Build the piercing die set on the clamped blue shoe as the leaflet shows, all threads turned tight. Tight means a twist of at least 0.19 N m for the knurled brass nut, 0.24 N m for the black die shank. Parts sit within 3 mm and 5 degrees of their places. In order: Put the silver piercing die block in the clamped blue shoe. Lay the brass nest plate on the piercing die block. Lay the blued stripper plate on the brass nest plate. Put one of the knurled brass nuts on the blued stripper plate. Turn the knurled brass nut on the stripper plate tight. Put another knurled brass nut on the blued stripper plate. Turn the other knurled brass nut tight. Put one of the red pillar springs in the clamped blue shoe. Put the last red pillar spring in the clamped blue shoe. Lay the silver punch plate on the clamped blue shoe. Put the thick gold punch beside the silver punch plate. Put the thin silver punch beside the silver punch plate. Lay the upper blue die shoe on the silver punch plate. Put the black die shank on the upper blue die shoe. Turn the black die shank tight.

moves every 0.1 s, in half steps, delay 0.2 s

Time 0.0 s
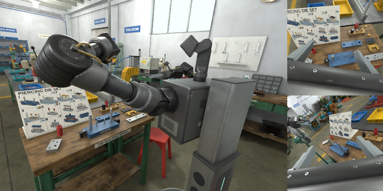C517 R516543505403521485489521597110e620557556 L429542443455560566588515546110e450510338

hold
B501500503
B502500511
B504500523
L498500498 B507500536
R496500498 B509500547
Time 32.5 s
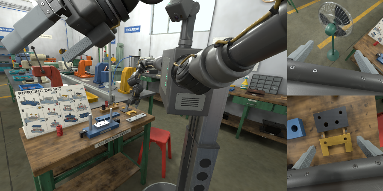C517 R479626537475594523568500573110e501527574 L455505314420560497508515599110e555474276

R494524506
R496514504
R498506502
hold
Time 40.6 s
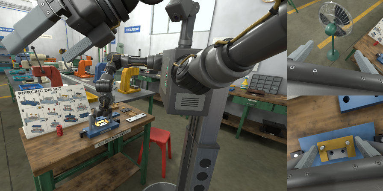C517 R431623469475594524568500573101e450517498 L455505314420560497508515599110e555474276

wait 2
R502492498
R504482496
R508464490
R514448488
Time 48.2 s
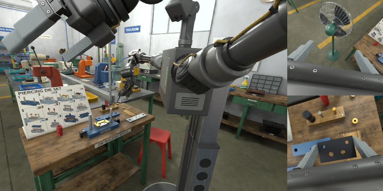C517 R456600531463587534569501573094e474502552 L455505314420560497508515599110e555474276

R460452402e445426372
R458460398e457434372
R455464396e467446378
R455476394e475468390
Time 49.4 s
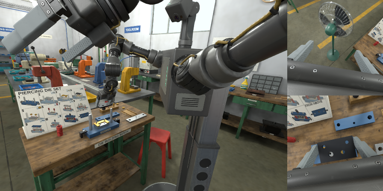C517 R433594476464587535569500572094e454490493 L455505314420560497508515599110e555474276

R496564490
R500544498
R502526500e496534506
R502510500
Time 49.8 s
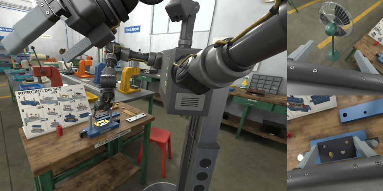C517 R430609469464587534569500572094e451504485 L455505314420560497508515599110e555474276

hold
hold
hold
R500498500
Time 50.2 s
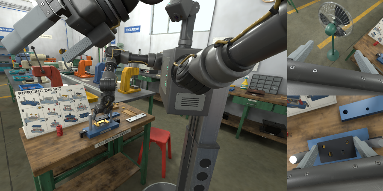C517 R430613469463587534569500573094e450508485 L455505314420560497508515599110e555474276

R500500502
R500504502
R500508502
R500508500
R502508500
R502506498
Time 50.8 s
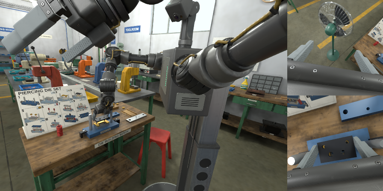C517 R430615469463587534569500572094e450510485 L455505314420560497508515599110e555474276

R502506500
R500506500
R500506500
R500506500
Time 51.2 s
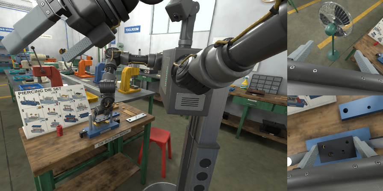C517 R430616469463587534569500573094e450511485 L455505314420560497508515599110e555474276

R502506500
R502508500
R500508500
R500508500
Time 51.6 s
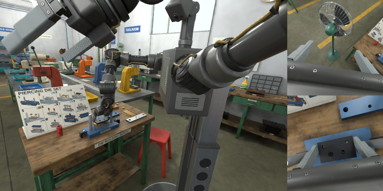C517 R430618469463587534569500573094e450512485 L455505314420560497508515599110e555474276

R500506500
R502506500
R500506500
R500510500
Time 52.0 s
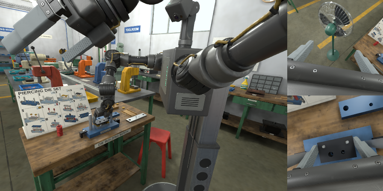C517 R430619469463587534569500573094e450514485 L455505314420560497508515599110e555474276

R500498500
hold
hold
hold
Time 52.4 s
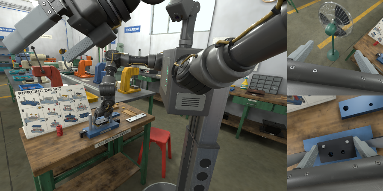C517 R430619469463586534569500573094e450514485 L455505314420560497508515599110e555474276

hold
hold
hold
R502500500
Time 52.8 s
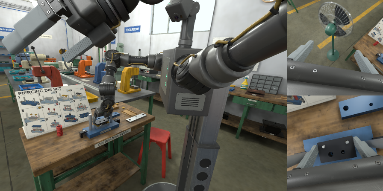C517 R430619469463587534569500573094e450514485 L455505314420560497508515599110e555474276

hold
R506500504
R506500506
R502500502
R498500498
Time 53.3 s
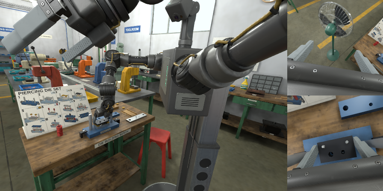C517 R431620469463586534569501573094e450514485 L455505314420560497508515599110e555474276

R496500494
R494498494
R494498498
R494498504498500500500
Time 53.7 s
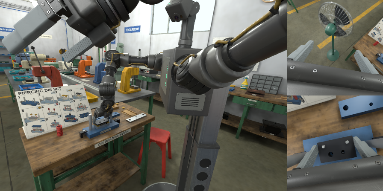C517 R430620469464587535569500572094e450514484 L455505315420560497508515599110e555474276

R496498506
R500498502
R502498498
R506500494
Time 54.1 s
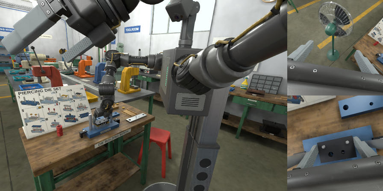C517 R430620469465587534569500572094e450514486 L455505314420560497508515599110e555474276

hold
R502500498
R500500500
hold
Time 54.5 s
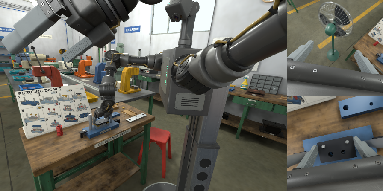C517 R430620469464587534569500572094e450515485 L455505315420560497508515599110e555474276

hold
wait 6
R500502500
R500504500
R500506500
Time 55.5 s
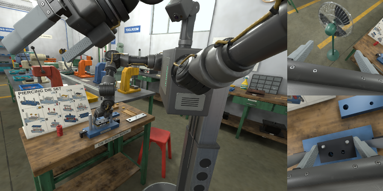C517 R430620469464587534569500572094e450515485 L455505314420560497508515599110e555474276

R500504500
hold
hold
hold
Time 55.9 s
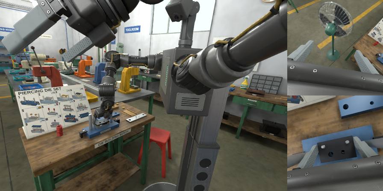C517 R430621469464587534569500572094e450515485 L455505314420560497508515599110e555474276

R500502500500500500510
R500500500500500500507
hold
hold
hold
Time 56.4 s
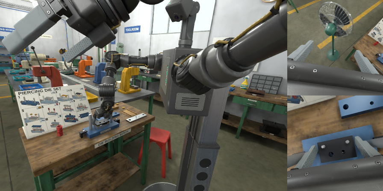C517 R430621469464587535569500572102e450516485 L455505314420560497508515599110e555474276

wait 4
R500500502
hold
hold
hold
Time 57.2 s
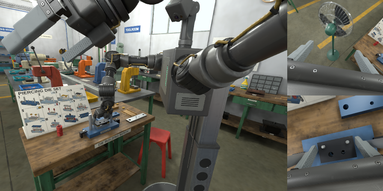C517 R430621469464587535569500572101e450516485 L455505314420560497508515599110e555474276

R504494498
R508484494
R514468488
R520452480
R528432476498498500500e506436478
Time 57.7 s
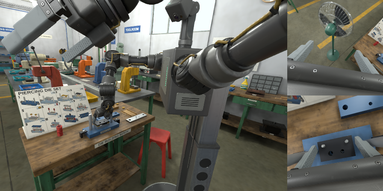C517 R432618468464587534569500572101e450513484 L455505314420560497508515599110e555474276

R534416476498496500460e512408470
R540406496498492498460e516394494
R540408522496488494460e518402538
R536424556494480490463
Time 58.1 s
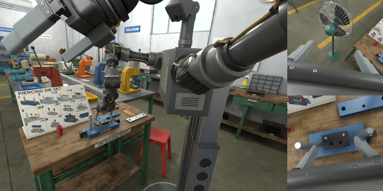C517 R438603465463587532567501574082e452498481 L455505314420560497508515599110e555473276

R526446584492476490500
R516468602492474488500
R509482608492474488500
R507496606494474488500e549512684
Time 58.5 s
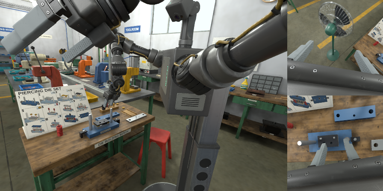C517 R443591479464591523555501583045e456485503 L455505314420560497508515599110e555474276

R505502606494474490500e565534684
R503508608494474488500e583540678
R499512610494474488500e597556668
R499516612496476488500e603560647
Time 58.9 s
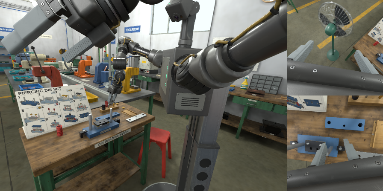C517 R444591497468594514542501591045e463488530 L455505314420560497508515599110e555474276

R499520610498476490500e603560623
R497522608498476490500e600556598
R495524608498476490500e590546576
R495524608498476488500e574530554
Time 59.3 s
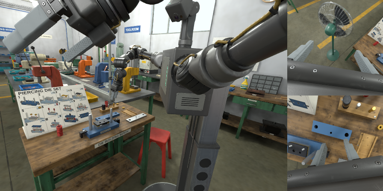C517 R444594518474596507526501597045e483498560 L455505315420560497508515599110e555474276

R495528608498476490500
R495530608498476490500e550532530
R495534608500476490500e538532522
R493534610500476488500
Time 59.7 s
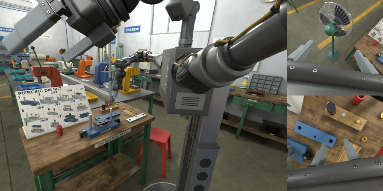C517 R442600542481598501509501600045e501507574 L455505315420560497508515599110e555474276

R493536608500476490500
R491538606502478490500
R493542604502478490500
R491546606504478490500
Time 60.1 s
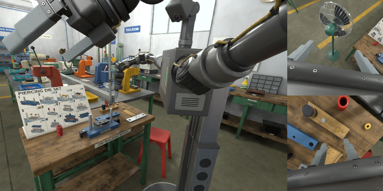C517 R441606561488599498495501600045e503511575 L455505315420560497508515599110e555474276

R492548602502478490500
R492552596504480492500e450544474
R492552586504482492500e448556464
R496550566504486494500
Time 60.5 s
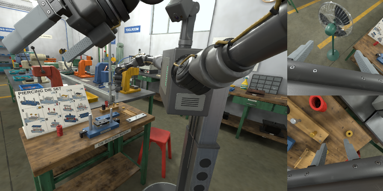C517 R439617584496600498478501598045e495517571 L455505315420560497508515599110e555474276

R496544544502490496500
R498532522
R498520508
R500508502
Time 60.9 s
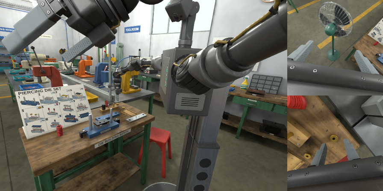C517 R438625593500600499472501596045e488525566 L455505315420560497508515599110e555474276

hold
hold
hold
hold
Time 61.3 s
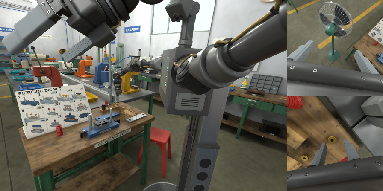C517 R438626594500600500471500596045e486528564 L455505315420560497508515599110e555474276

R500500500
R500502498
R500506496
R500512492
R500522488
R500530488
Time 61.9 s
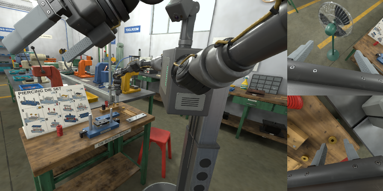C517 R438628593499600500472500596045e486528564 L455505314420560497508515599110e555474276

R500534492
R500532498
R500524500
R500514500
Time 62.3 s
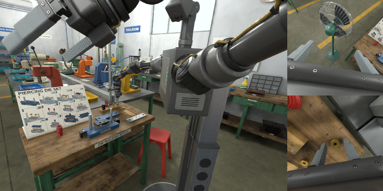C517 R438633591500600500472500596045e486531563 L455505314420560497508515599110e555474276

hold
hold
hold
R500500500502500500460
R500500500500500500460
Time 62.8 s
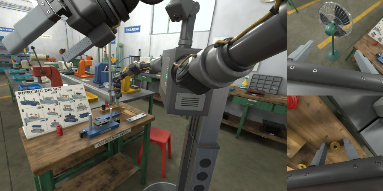C517 R438635591499600500472500596045e485534561 L455505314420560497508515599110e555474276

R500500500500500500460
R500500500500500500466
R500500500
hold
